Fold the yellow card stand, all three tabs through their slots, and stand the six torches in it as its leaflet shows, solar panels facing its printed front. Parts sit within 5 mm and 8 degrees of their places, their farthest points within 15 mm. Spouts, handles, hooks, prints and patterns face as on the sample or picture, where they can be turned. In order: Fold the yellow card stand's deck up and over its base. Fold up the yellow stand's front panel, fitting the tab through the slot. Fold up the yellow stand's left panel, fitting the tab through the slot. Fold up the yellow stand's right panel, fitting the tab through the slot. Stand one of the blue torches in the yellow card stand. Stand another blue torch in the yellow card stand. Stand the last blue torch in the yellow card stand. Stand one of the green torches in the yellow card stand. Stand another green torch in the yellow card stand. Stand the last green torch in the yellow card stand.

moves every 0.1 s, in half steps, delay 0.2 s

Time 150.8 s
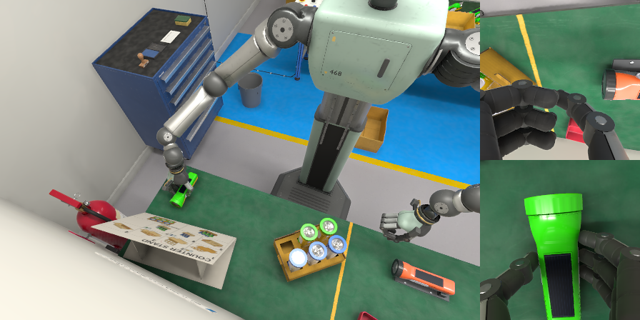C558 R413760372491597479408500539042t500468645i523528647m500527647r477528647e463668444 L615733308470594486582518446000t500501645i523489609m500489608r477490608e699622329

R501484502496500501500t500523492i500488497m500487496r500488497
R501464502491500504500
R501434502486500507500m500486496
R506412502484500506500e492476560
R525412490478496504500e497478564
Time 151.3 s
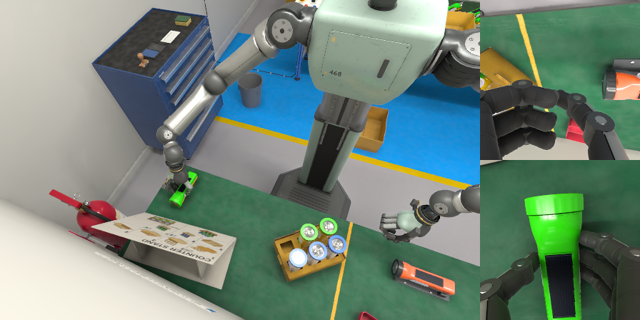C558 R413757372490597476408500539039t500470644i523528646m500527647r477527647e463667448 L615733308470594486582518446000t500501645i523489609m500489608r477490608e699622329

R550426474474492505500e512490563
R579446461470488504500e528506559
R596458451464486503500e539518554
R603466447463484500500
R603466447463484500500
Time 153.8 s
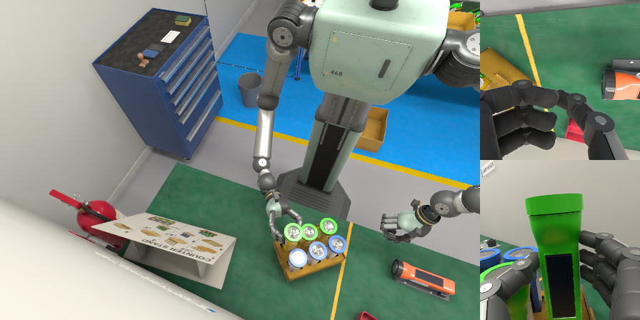C558 R527721310528485405404500471039t500470644i523528646m500527647r477527647e515697448 L615733308470594486582518446000t500501645i523489609m500489608r477490608e699622328

hold
hold
hold
R495496503
hold
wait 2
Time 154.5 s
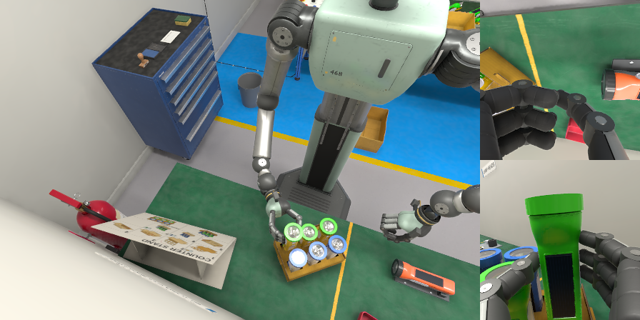C558 R526721310529485405404500471039t500470644i523528646m500527647r477527647e514697448 L615733308470594486582518446000t500501645i523489609m500489608r477490608e699622328

R499506502
R499516502
R500528500
R498538499501500498500
R498548499
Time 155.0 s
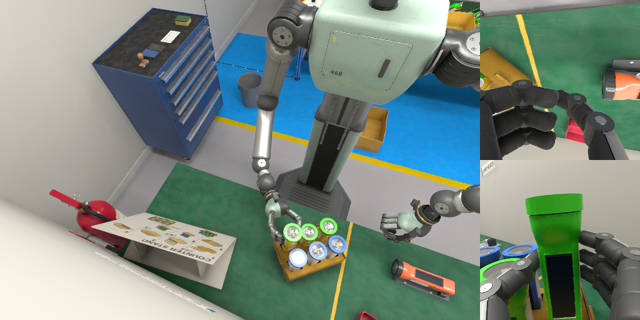C558 R526723310529485405404500471039t500470644i523528646m500527647r477527647e514697447 L615733308470594486582518446000t500501645i523489609m500489608r477490608e699622328

R499552502
R501554504
R499548504
R499532502
R499518502
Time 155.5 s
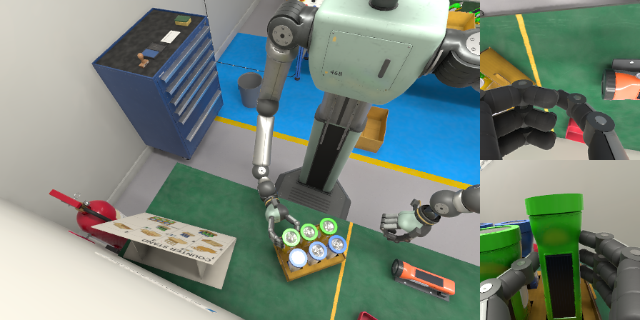C558 R526736309529485405404501471039t500470644i523528646m500527647r477527647e514697440 L615733308470594486582518446000t500501645i523489609m500489608r477490608e699622328

R499508502
hold
Rt500522493i500487497m500487497r500487496
hold
hold
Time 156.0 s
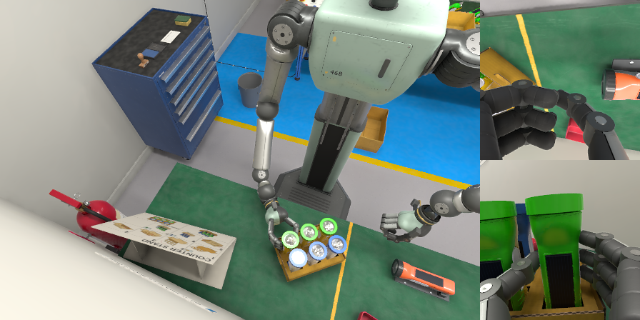C558 R526742309529485405404501471039t500470644i523528646m500527647r477527647e513697436 L615733308470594486582518446000t500501645i523489609m500489608r477490608e699622328

hold
R499498504t500512498i500494499m500493499r500493499
Rt500501500i500499500m500499500r500500501
R499496502t500499500i500501500m500501500r500501500
hold
Rt500500499i500501500m500501500r500501500
R499498504t500499500i500501500m500501500r500501500
R497500512t500496500i500505500m500505500r500505500
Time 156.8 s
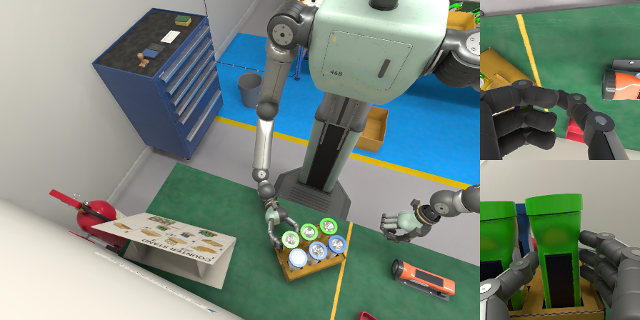C558 R526742309529485405404501471043t500468645i523530647m500529647r477529647e513697436 L615733308470594486582518446000t500501645i523489609m500489608r477490608e699622328

R494504523t500495500
R488504538t500496500i500503500
R484500552t500498500
R481490561504500501500
R481478561510500503500e486488581
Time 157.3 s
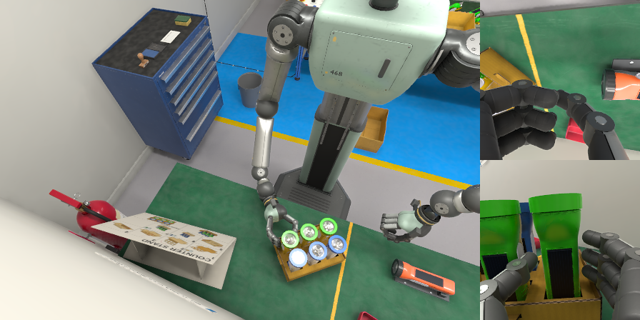C558 R525742314529485405404501471051t500464645i523534647m500533647r477534647e513697440 L615733308470594486582518446000t500501645i523489609m500489608r477490608e699622328

R481462563521500506500
R483446562532500511500
R481436563538500512500
R481434561540500513500
R485446548532500511500
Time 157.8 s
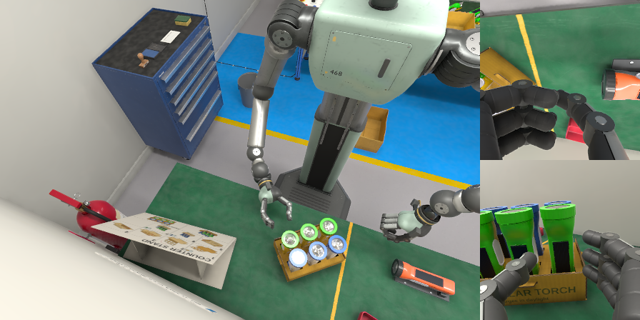C558 R520735330529502404404501471052t500464645i523534647m500534647r477534647e510692464 L615733308470594486582518446000t500501645i523489609m500489608r477490608e699622328

R492464531521500508500
R496482515510500503500
R498492506
hold
hold
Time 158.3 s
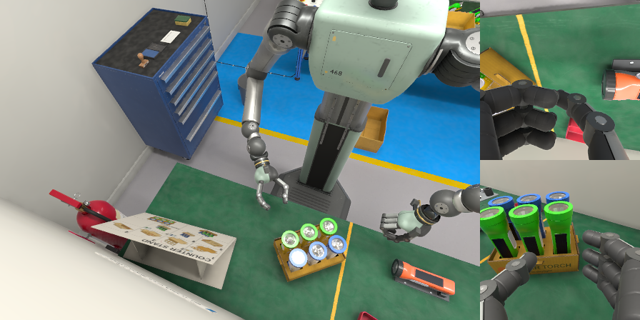C558 R517724340527528408404501472052t500464645i523534647m500534647r477534647e504684480 L615733308470594486582518446000t500501645i523489609m500489608r477490608e699622328

hold
hold
hold
hold
hold
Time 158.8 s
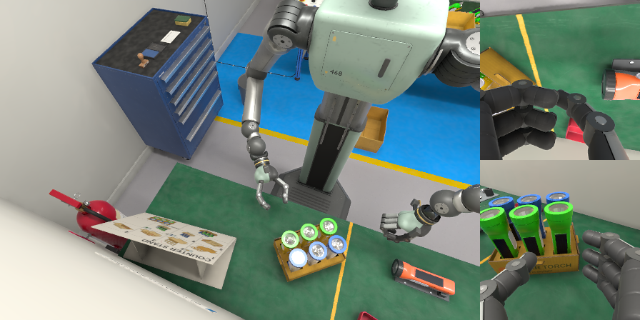C558 R517724341527528408404501472052t500464645i523534647m500534647r477534647e504684480 L615733308470594486582518446000t500501645i523489609m500489608r477490608e699622328

hold
hold
hold
hold
hold
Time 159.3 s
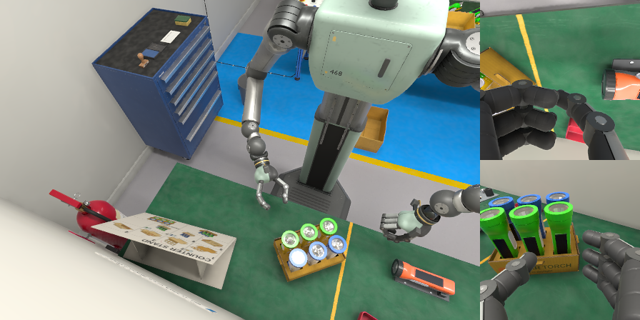C558 R517724340527528408404501472052t500464645i523534647m500534647r477534647e504684480 L615733308470594486582518446000t500501645i523489609m500489608r477490608e699622328

done
